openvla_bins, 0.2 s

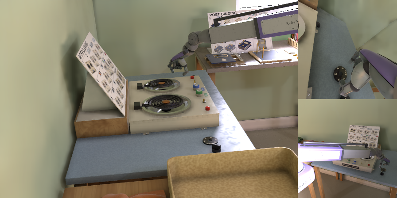R 159 -139 1872, 8 92 39, -80 -17 58, 33, tips 15 11 115, 15 82 111, 6 36 86, -8 31 78, -18 32 70. Base. Camera 662, -8 -92 -39

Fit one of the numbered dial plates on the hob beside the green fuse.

128 130 130 128 128 128 91 128 129 127 128 128 128 128 128 128 128 128 128 128 128 128 128 128 128
